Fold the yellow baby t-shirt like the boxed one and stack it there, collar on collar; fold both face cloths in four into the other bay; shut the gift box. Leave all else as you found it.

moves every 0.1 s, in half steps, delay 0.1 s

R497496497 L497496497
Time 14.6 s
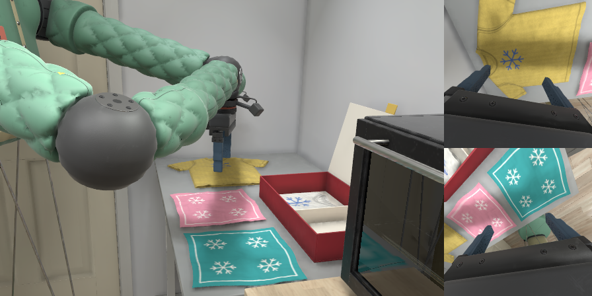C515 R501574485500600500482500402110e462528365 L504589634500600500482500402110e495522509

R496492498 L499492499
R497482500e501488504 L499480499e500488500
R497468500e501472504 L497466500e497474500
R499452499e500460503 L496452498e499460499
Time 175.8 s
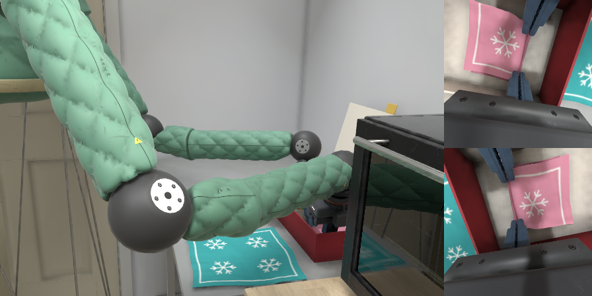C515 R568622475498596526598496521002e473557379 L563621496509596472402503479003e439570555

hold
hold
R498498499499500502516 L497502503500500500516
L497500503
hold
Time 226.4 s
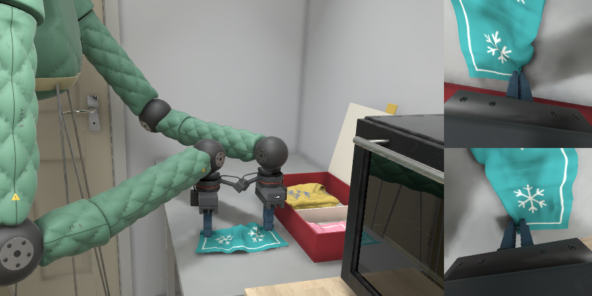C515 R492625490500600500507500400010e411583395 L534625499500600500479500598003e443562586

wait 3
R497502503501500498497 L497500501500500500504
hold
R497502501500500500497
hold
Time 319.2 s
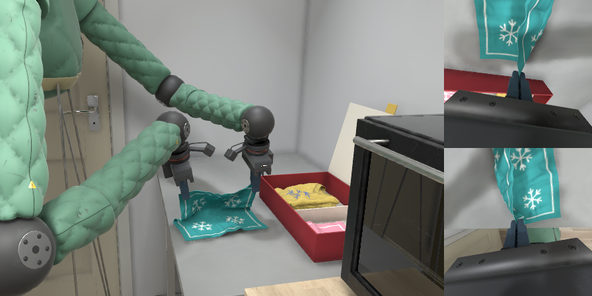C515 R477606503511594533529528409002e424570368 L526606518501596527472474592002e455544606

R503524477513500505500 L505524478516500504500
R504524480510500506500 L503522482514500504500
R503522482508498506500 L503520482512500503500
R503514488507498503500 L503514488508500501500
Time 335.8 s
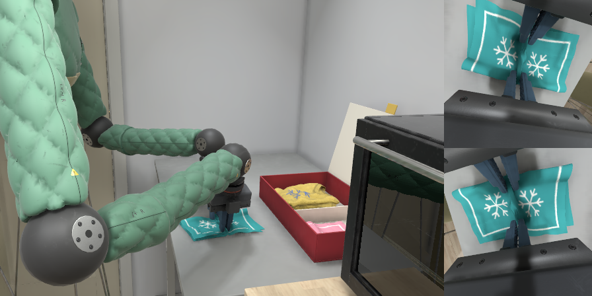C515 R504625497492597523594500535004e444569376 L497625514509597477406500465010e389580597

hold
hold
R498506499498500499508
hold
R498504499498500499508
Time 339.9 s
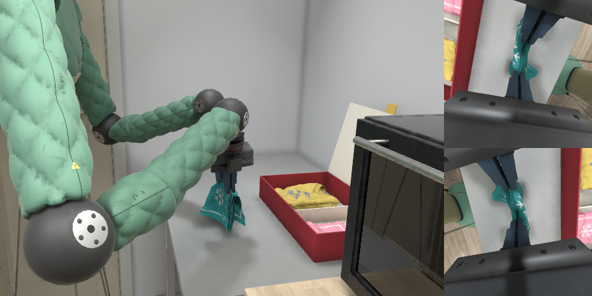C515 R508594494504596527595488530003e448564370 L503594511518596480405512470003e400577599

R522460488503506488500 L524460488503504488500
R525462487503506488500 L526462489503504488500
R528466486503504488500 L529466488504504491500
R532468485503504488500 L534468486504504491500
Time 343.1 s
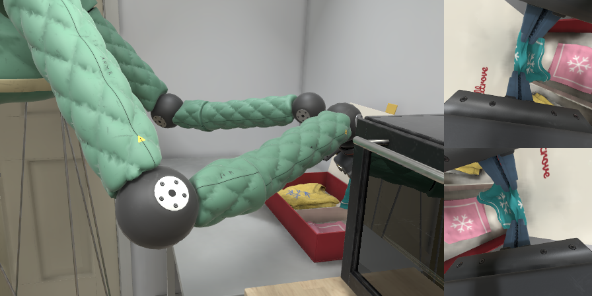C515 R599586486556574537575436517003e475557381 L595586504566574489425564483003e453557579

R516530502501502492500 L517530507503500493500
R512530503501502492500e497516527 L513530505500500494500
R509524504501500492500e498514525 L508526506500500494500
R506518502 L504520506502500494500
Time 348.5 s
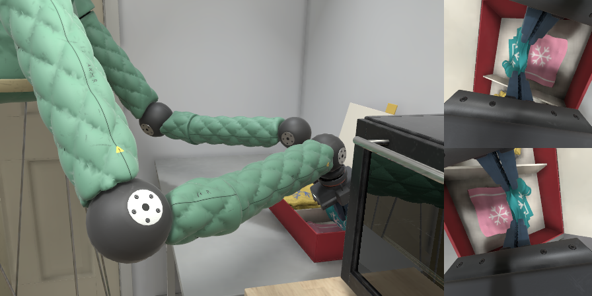C515 R579608481537587533588456519003e466560377 L575607499547587485412544480003e444564577

R478516495497500512500 L479516498497500512500
R482514497498500510500 L481514499498500510500
R482514497498500510500 L481514499498500510500
R484512498496500509500 L483514499498500510500
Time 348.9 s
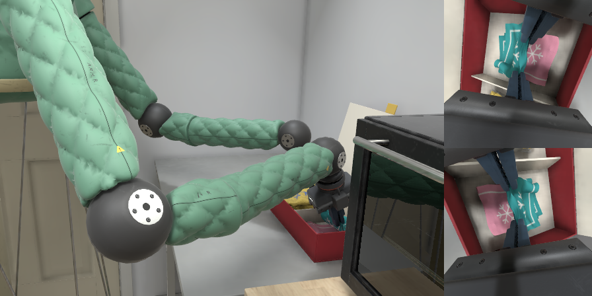C515 R576612480530590532591463520003e466560377 L572611498540590483409537480003e443565576

R484514498496500509500 L484516498498500510500
R484516498498502510500 L484516498498500510500
R484516498498502510500 L483518499498500510500
R486514498498500510500 L485516500498500510500
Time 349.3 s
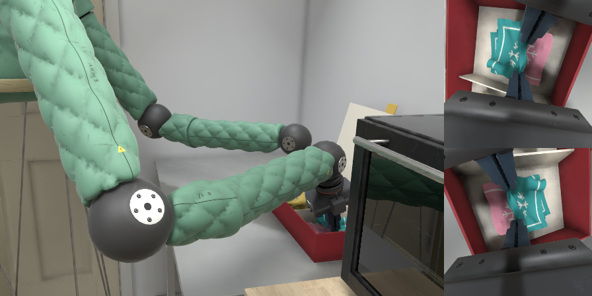C515 R573615479524592530593470520003e466560377 L569615497534592482407530479003e443565575

R486514498496500509500 L487516501498500510500
R486514498496500509500 L487514499498500510500
R488512497497500507500 L487512499499500508500
R490508498497500507500 L489510500500500506500
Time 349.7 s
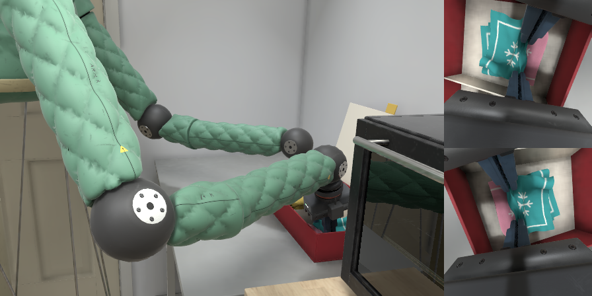C515 R571619479518594528595476521003e467560378 L567619497528594480405523479003e443565574

R492506499498500506500 L491506501500500504500
R496502500 L493504501500500504500
R496500500499500502500
hold
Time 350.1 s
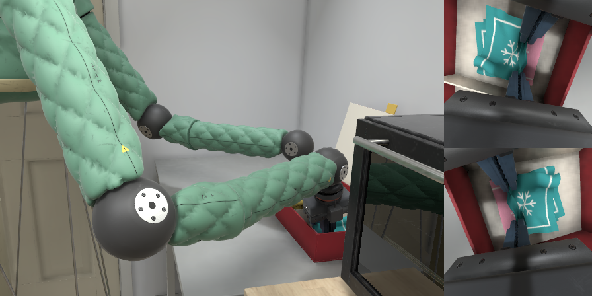C515 R570620479515595528595479521003e467560379 L566620497525595480405521479003e443565573

hold
R500496500500500500515 L497498501500500500515
hold
hold
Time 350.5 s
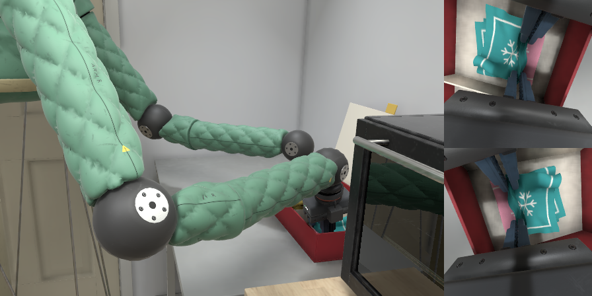C515 R570620479515595528595479521012e467560379 L566620497525595481405521479018e443565573

hold
L497496501
hold
R496496500
L496496500
R496494500 L496494500
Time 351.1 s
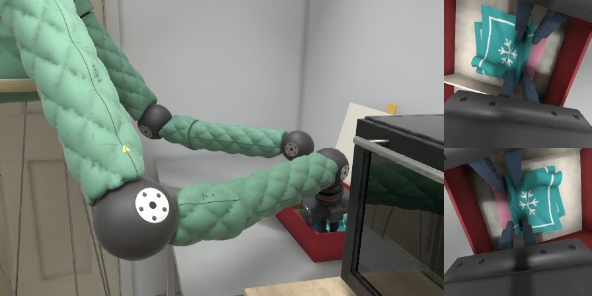C515 R570620479515595528596479521018e467560379 L566620497525595481404521479018e443565573

R496494500 L496494500
R493494501 L494494500
R489494500 L489494500
R487494499 L487494499
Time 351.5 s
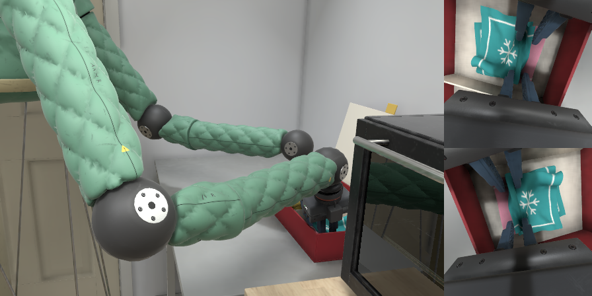C515 R569620479515595528596479521018e467560378 L565620497525595481404521479018e443565574

R487492499499500502500 L487492499499500502500
R486492498 L487492499
R486492498 L487492499
R487492499 L487492499
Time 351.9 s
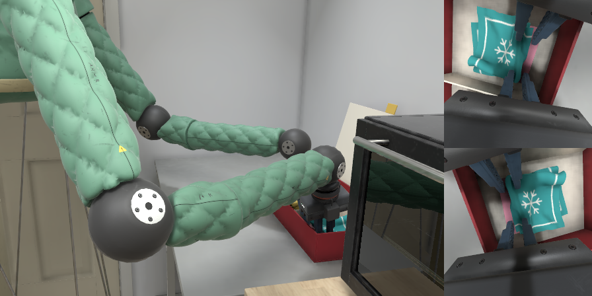C515 R566619478514595528596480521018e466560377 L563619496524595480404520479018e441566574

R489490500 L489490500499500502500
R491490501499500502500 L491488501
R494488500 L494486500e505500489
R496482500 L494484500
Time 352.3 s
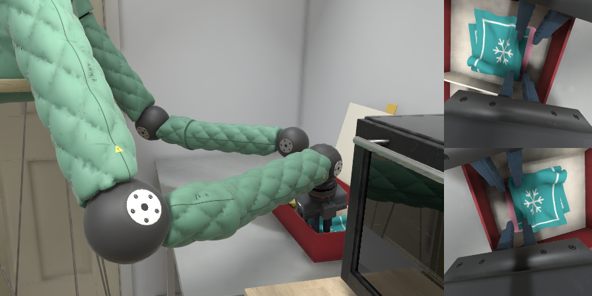C515 R565617478513595527596481521018e466559376 L561617496523595480404519479018e441567574

R494476500 L494478500
R494472500499500502500 L495472502499500502500
R496468500 L496468500
R496466500 L496466500
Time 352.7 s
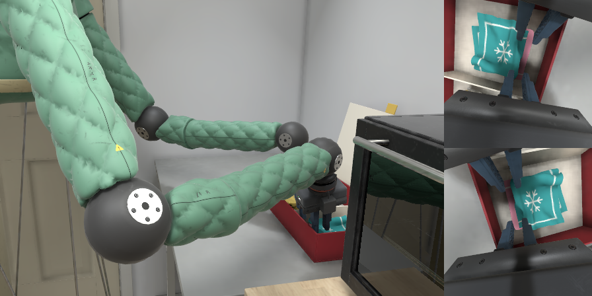C515 R564613477512595527596482521018e467558374 L560613496522595480404518479018e441566575

R496462500e510498506 L496460500
R495458502 L495458502
R496456500 L495454507
R495456496502500496500 L491452511501500498500
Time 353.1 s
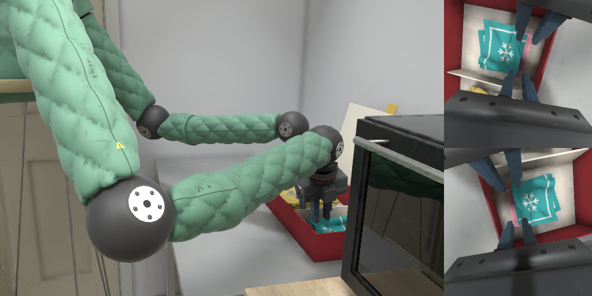C515 R564605477512596527596482521018e467557373 L560605496522595480404518479018e442565577

R494456498502500494500 L488454514
R494456498500500494500 L484454517501500498500
R496460498500500494500 L484462522500500496500
R496462498500500494500 L481468525
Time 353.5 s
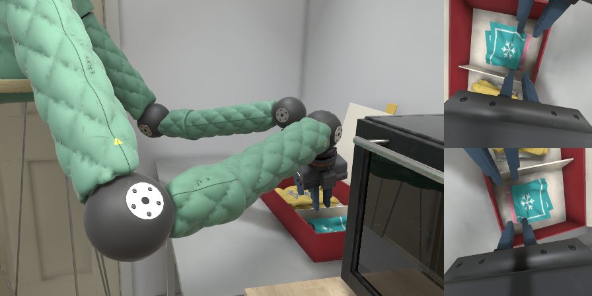C515 R563596477516595528595478521018e467555370 L558596499524595480404520479018e441565581

R496466498502500494500 L478476528501500498500
R498464499503500493500 L473478532
R498466499503500493500 L467484538501500498500
R498466499501500492500 L462484545501500498500
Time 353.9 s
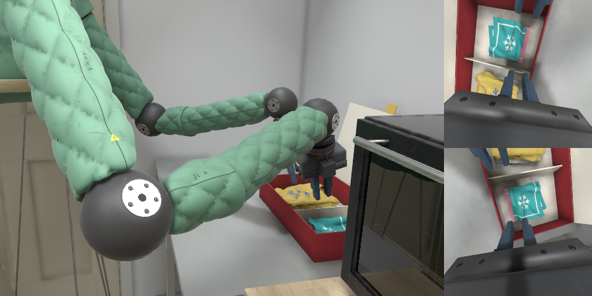C515 R563589476520593529594473520018e467553367 L553591505526595481405521479018e436566588

R498466499501500492500 L454484552503500499500
R498466499503500493500 L450484557503500499500
R498466499503500493500e500500500 L447486560503500499500
R500468500503498493500e501500503 L447488560503500499500
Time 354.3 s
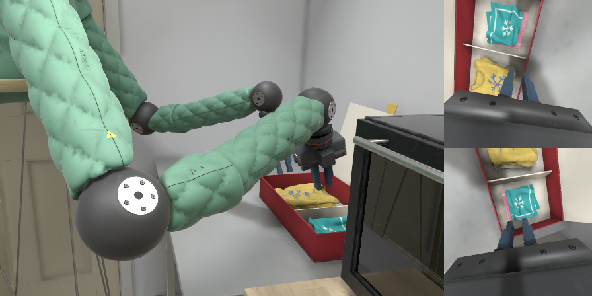C515 R563583476526592531592467520018e466552365 L544588516527595482405523479018e427567599

R500468500503498493500 L445490564503500499500
R499470497503500493500 L445488564503500499500
R499472497503500493500 L446490562504498500500e453498545
R500474500502500494500 L446492562504498500500e452498543
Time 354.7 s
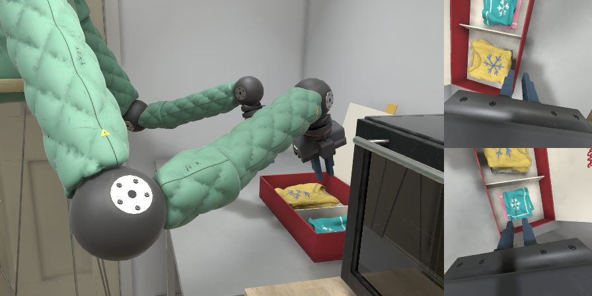C515 R564577475530589533590462520018e465551363 L532586530528595484405524479018e416567610

R500476500502500494500 L447492558
R498478499502500494500 L452492552503500499500
R498482499502500494500 L459492546
R498484499 L464494539502500501500
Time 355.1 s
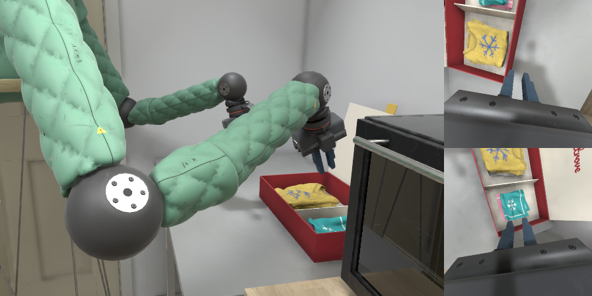C515 R564572475534587535589458519018e465550361 L522585542529595487406526479018e405565620

R499488502502498496500 L472498532502500501500
R499490502 L479496524
L488498514
hold
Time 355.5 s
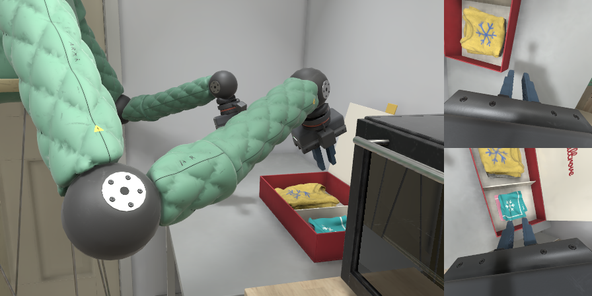C515 R564570475535586536588456519018e465550361 L517585548529595488406526479018e401564625

hold
hold
R501486507498502499512
R507476514499502497500
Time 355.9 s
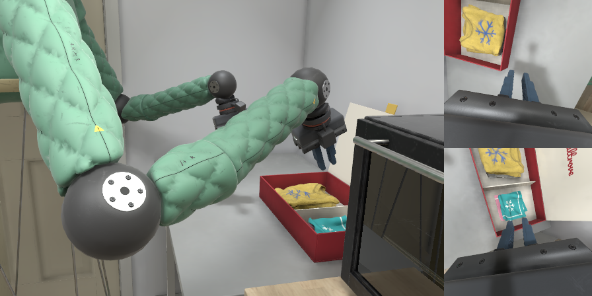C515 R564570475535586535588456519022e466550361 L517585548528595488406526479018e401564625

R511466520497502497500
R517460522497502497500
R520456526497502497500
R521452528497502497500
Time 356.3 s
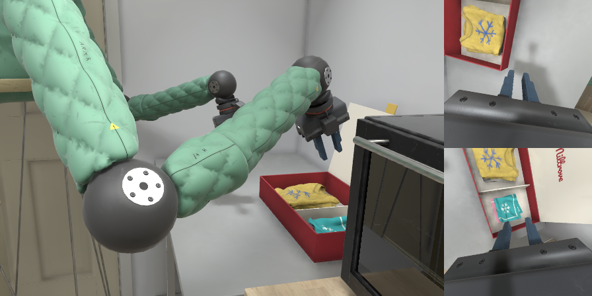C515 R568563480538586533587454519030e472549366 L517585548528595488406526479018e401564625

R523450533496502494500e545502547
R525448534496502494500e546502552
R527448535496502494500
R528446536496502494500
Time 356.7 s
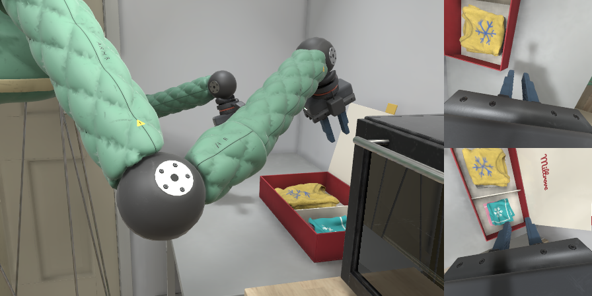C515 R574552487542586531586452519030e481549375 L517585548528595488406526479018e401564625

R528452536496504494500
R529454538496504494500
R530458537
R528464536495502496500
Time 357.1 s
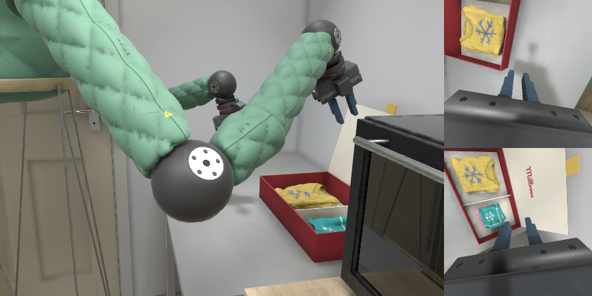C515 R581543494545585527584449518030e490546384 L517585548528595488406526479018e401564625

R527472533496504494500
R528478531496504494500
R527484533498502495500 L496496500
R530488532497502497500
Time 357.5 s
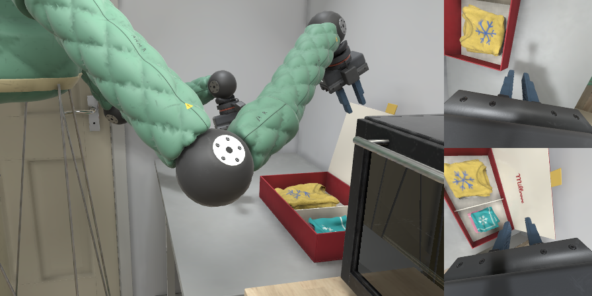C515 R588539501549584524583447518030e497544392 L516585548528595488406526479018e401564625

R531492530495502496500
R534492534495504496500
R535492534495504496500
R537490535496504494500
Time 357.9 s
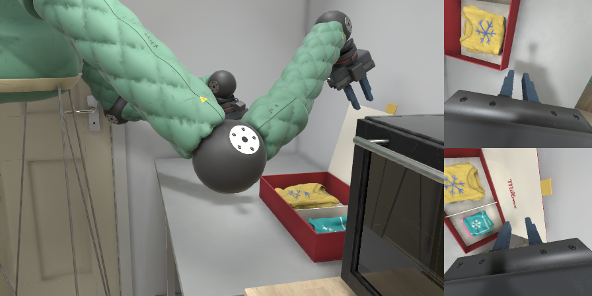C515 R596538508551583520582445517030e503542401 L516584548528595488406526479018e400564625

R537492535496502494500
R538492533495504496500
R534492532497504497500e523490555
R533494531497502497500
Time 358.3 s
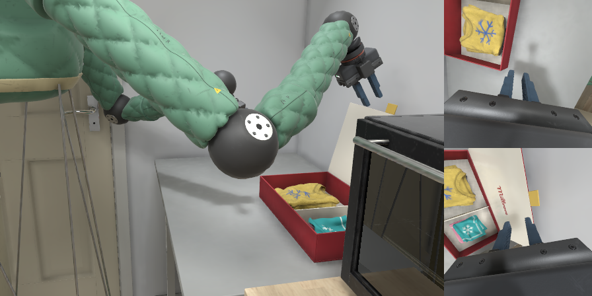C515 R604537515554582516581444517030e508540410 L516584548528595488406526479018e400564625

R531494528498502495500
R530492526498504495500
R524494521497502497500
R520494519
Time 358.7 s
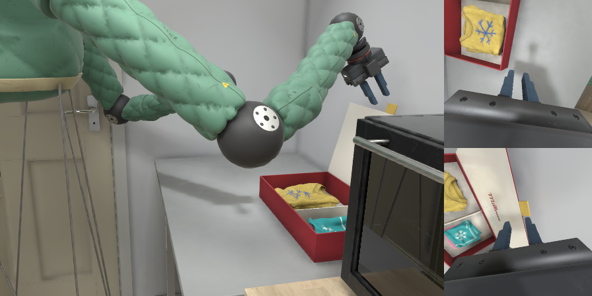C515 R611536521557581513579442517030e511537418 L516584548528595487406526479018e400564625

R514496512499502497500
R510496508499502497500
R505496504
hold
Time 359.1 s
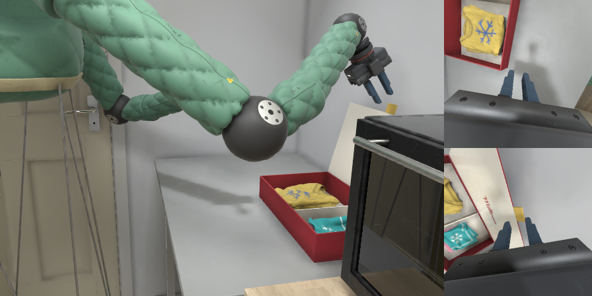C515 R614537524558581512579441517030e513536421 L516584548529595487406526479018e400564625

hold
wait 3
R497496497
hold
R499494497
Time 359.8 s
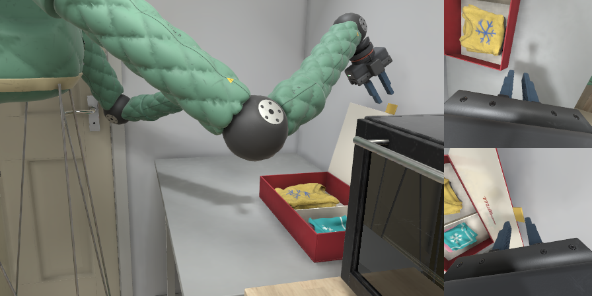C515 R614536523558581512579441517030e513536420 L516585548528595487406526479018e400564625

hold
R498496499
hold
R502502501
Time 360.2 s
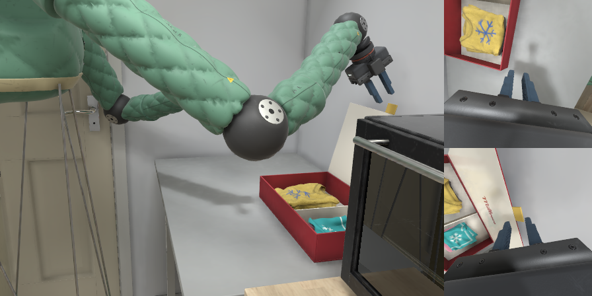C515 R614536523558581512579441517030e513536420 L516584548528595487406526479018e400564625

R508506501
R513510501
R513512501
R510512502
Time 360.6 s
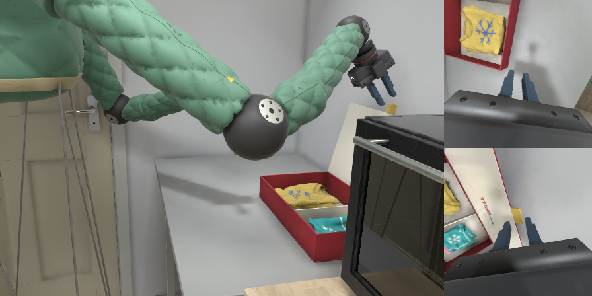C515 R617539524558581512579441517030e513536421 L516585548528595487406526479018e400564625

R510512502
R508510501
R508510501
R506510500
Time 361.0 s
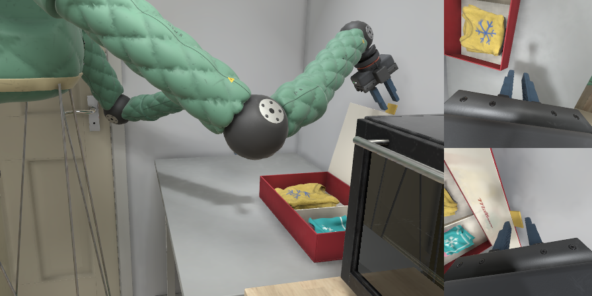C515 R619542524558581512579441517030e513536422 L516584548529595487406526479018e400564625

R504508500
R502506501
R502502501
R496498498
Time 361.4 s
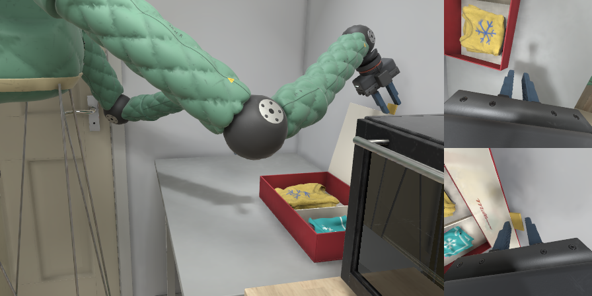C515 R621544524558581512579441517030e513536423 L516584548529595487406526479018e400564625

R490496498
R486496496
R483494495
R479494493
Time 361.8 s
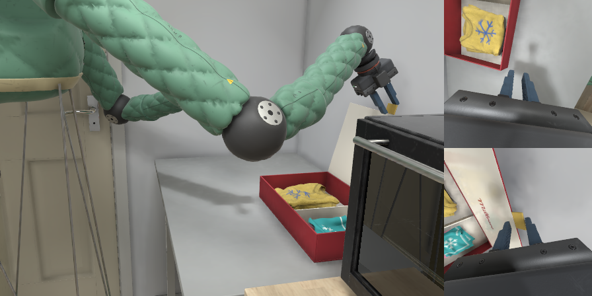C515 R618544524558581512579441517030e512537422 L516584548529595487406526479018e400564625

R476494494
R476494494
R474496494
R472496495
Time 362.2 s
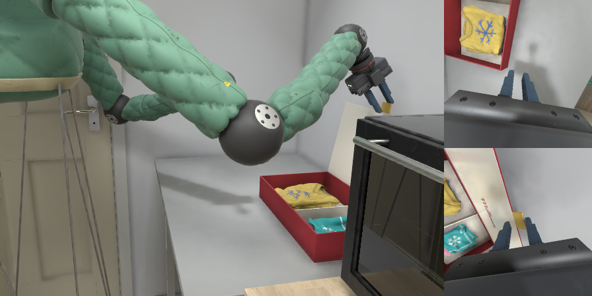C515 R614543523558581512579441517030e510538419 L516584548528595487406526479018e400564625

R472496495
R468496493
R466496492
R464496492
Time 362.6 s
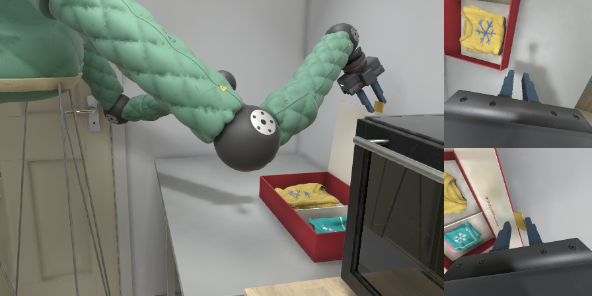C515 R608543522558581512579441517030e508540416 L516584548528595487406526479018e400564625

R460498492
R458498491
R458500491
R458502491
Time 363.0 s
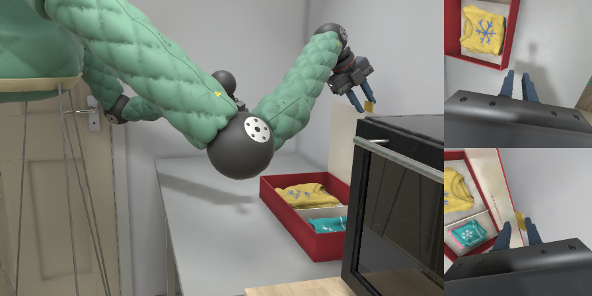C515 R600543520558581512579441517030e505543412 L516584548529595487406526479018e400564625

R458504491501500498500
R460502492
R461504490
R463506491
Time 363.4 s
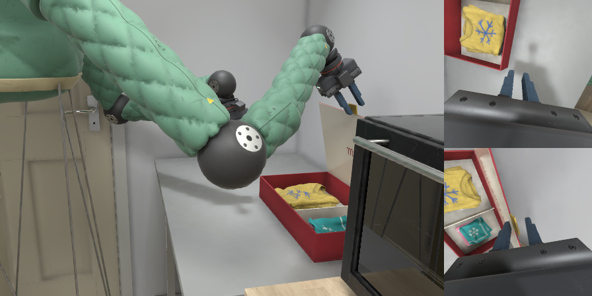C515 R591544518559580513578440517030e501546408 L516584548528595487406526479018e400564625

R464506493
R466506494
R470506494
R474506494
